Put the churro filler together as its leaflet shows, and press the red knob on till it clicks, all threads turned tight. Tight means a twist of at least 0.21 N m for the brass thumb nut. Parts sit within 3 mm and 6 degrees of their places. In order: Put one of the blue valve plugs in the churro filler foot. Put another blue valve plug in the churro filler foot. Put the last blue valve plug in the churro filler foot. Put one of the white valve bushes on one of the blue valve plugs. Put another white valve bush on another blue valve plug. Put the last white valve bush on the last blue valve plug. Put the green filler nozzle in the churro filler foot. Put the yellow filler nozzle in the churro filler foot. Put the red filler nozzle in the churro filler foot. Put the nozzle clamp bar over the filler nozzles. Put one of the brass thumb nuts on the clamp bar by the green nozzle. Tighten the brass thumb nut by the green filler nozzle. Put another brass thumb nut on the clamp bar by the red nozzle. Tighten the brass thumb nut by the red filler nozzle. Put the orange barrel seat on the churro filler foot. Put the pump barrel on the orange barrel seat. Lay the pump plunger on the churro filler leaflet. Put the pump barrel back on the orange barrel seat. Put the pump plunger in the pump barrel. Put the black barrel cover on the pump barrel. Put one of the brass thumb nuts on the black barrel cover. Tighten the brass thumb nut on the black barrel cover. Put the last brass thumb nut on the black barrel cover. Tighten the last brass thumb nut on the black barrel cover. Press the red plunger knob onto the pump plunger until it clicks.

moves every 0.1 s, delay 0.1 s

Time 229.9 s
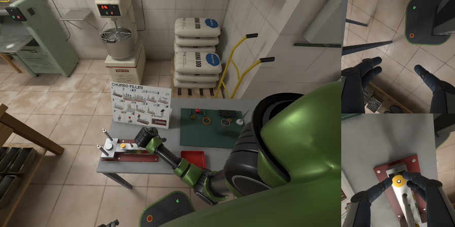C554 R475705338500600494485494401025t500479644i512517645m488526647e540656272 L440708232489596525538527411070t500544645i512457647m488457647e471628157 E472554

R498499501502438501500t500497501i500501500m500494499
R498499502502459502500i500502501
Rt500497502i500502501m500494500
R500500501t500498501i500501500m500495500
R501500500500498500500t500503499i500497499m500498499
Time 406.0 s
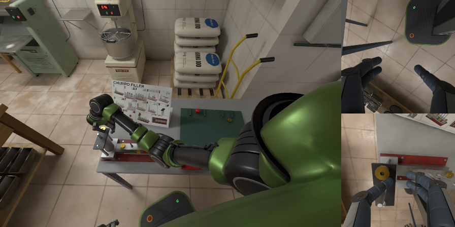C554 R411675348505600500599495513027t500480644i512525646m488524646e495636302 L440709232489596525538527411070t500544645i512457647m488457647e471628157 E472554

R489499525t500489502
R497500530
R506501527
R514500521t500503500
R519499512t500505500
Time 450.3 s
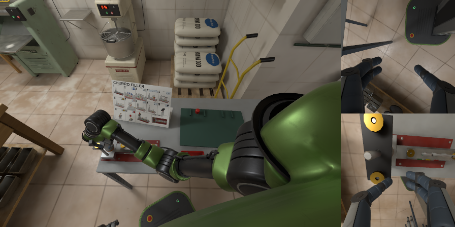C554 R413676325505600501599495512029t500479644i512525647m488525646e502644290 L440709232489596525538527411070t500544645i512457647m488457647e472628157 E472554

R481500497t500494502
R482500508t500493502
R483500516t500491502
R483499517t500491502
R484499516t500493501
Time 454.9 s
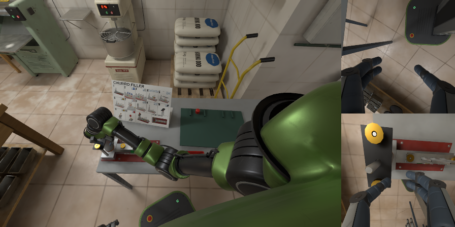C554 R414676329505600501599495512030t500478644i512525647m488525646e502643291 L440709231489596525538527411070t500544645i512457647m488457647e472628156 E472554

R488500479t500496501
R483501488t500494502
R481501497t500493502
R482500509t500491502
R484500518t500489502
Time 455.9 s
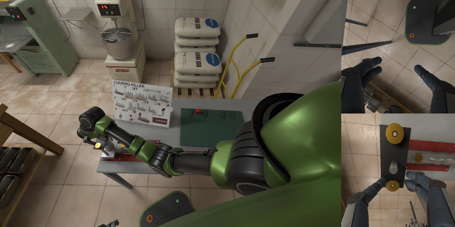C554 R407676331505600500599495513041t500467647i512525647m488525646e497639293 L440709232490596525538527411070t500544645i512457647m488457647e472628156 E472554

R491499494t500506499
R494499484
R497499482500497500500t500504499i500498500m500499500
R499500485500482500500t500505498i500496499m500497499
R499501490500465500500t500501500i500499500m500499500
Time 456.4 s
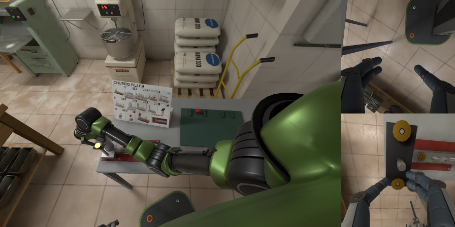C554 R403676329505600501599495514033t500474646i512524647m488525646e494638294 L440709232490596525538527411070t500544645i512457647m488457647e472628157 E472554

R500501495500451500500t500501500
R500500497500447501500t500503500i500496500m500497500
R500499498499459501500t500505500i500495500m500496500
Ri500495500m500496500
Rt500504500i500495500m500496500
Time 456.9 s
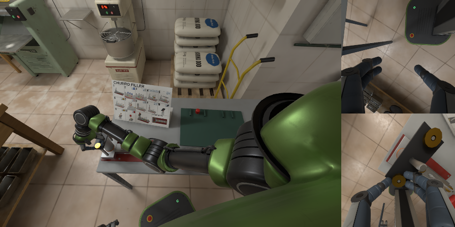C554 R403677327504600504575495565025t500479645i512520647m488521646e490634297 L440709232489596525538527411070t500544645i512457647m488457647e472628156 E472554

Rt500499500i500499500m500501500
Rt500505498i500495498m500496499
R501499500500503500500t500511496i500490496m500492497
R501499500500514500500t500513495i500489496m500491497
R501499500501527500500t500509497i500492497m500493498
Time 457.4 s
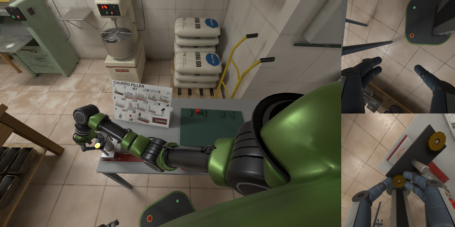C554 R403677327504600503573495568021t500481645i512518646m488519646e489633298 L440709232489596525538527411070t500544645i512457647m488457647e472628156 E472554

R501499501501542500500
R501499501501552500500
R501499501500555501500
R501499501500553501500
R500498500500544501500t500509497m500492498
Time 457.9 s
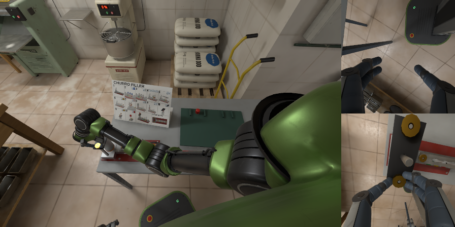C554 R403677327506600501598494516020t500481644i512517646m488520646e493637294 L440709232490596525538527411070t500544645i512457647m488457647e472628156 E472554

R500498500500533501500t500510497i500492498m500490497
R500498499501520501500t500511496i500492497m500489496
Rt500512496i500491497m500487496
Rt500511496
R500499498500502500500
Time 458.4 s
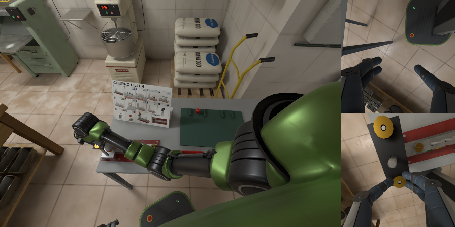C554 R403677328505600499598495480019t500483644i512517646m488521646e494639291 L440709232489596525538527411070t500544645i512457647m488457647e472628156 E472554

hold
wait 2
Rt500508497i500493498m500490497
R500498498t500503499i500498499m500496499
Rt500499500i500501500m500501500
Rt500498500i500502500m500502500
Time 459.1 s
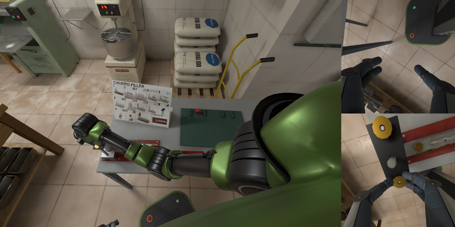C554 R403677328505600499598495479020t500482644i512517646m488521647e494639291 L440709232489596525538527411070t500544645i512457647m488457647e472628156 E472554

Rt500497500i500503500m500503500
hold
hold
Rm500499500
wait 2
R502499500500497500500i500499499
R502500499500482500500
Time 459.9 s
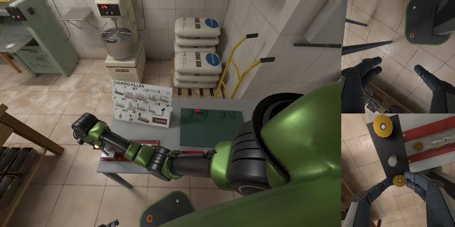C554 R403677327505600499598495479027t500479644i512521646m488524647e494639291 L440709232489596525538527411070t500544645i512457647m488457647e472628156 E472554

R502500499500464500500
R501499498500450500500
R501499499500443501500
R501499498500441501500
R501499498499443501500t500502501i500498501m500496500
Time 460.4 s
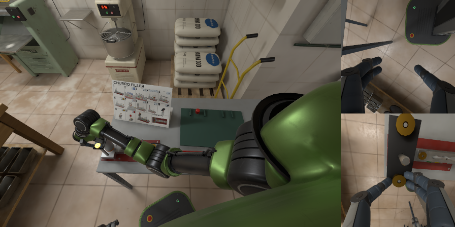C554 R403677327506600501597494523026t500479644i512521646m488523647e493637294 L440709232489596525538527411070t500544645i512457647m488457647e472628156 E472554

R501498498499458501500i500497501m500495500
Rt500500501i500497501m500495500
Rt500498500i500499500m500499500
R501499500t500508497i500494498m500494498
R501499500t500518493i500487495m500487495
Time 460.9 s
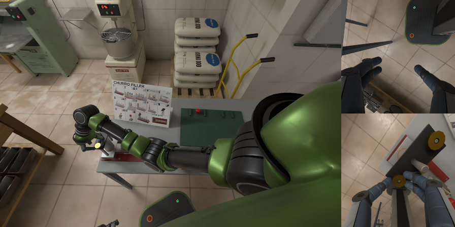C554 R403677327504600503573495568024t500478646i512519647m488520647e490633297 L440709232489596525538527411070t500544645i512457647m488457647e472628156 E472554

R501499500500502500500t500523490i500482493m500482493
R501499500500513500500
R501499501501527500500i500482493m500482493
R501498501501542500500
R501499501500552500500i500484494
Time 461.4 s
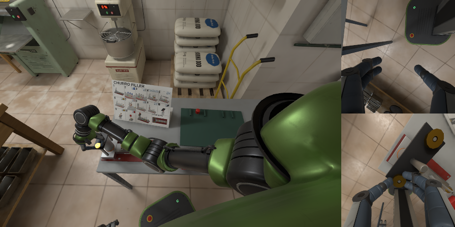C554 R403677327504600503579495561019t500482644i512517646m488519646e490634297 L440709232490596525538527411070t500544645i512457647m488457647e472628156 E472554

R501498500500555501500
R501498500500553501500i500487495m500481493
R501498499501544501500
R500498499501534501500i500489495m500479492
R500498498501522501500
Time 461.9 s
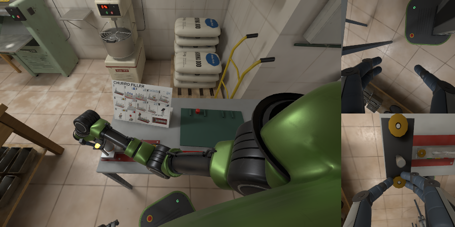C554 R403677328506600499600494498018t500482644i512514645m488521647e494638292 L440709232489596525538527411070t500544645i512457647m488457647e472628156 E472554

hold
hold
hold
hold
hold
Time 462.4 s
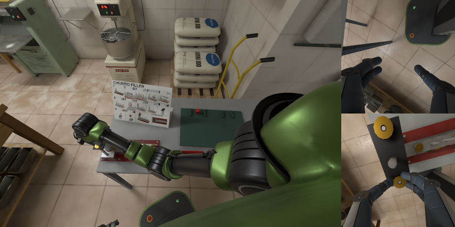C554 R403677328505600499598495480018t500483644i512514645m488521647e494639290 L440709231489596525538527411070t500544645i512457647m488457647e472628156 E472554

Rt500510497i500494498m500488497
Rt500499500i500499500m500499500
Rt500499500i500502500m500501500
Rt500498500i500503500m500502500
Rt500498500i500503500m500502500
hold
Ri500501499m500501499
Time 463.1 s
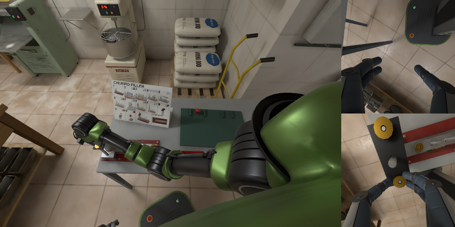C554 R403677328505600499598495479024t500480644i512518646m488524648e494639290 L440709232489596525538527411070t500544645i512457647m488457647e472628156 E472554

Rm500500499
hold
hold
R502499498500490500500
R502500498500473500500i500498499
R502500498500456500500i500498500
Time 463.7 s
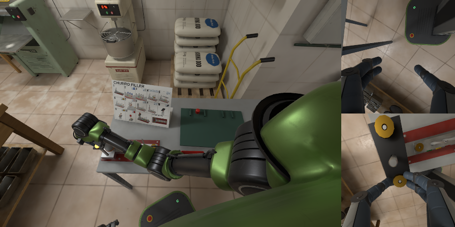C554 R403677327505600500599495484026t500479644i512519645m488524647e494639291 L440709232489596525538527411070t500544645i512457647m488457647e472628156 E472554

R501499498500446500500i500498500
R501499498499442500500
R501499498499441500500
R501499498499450501500t500498501i500502501m500495500
R501499498499467501500t500498501
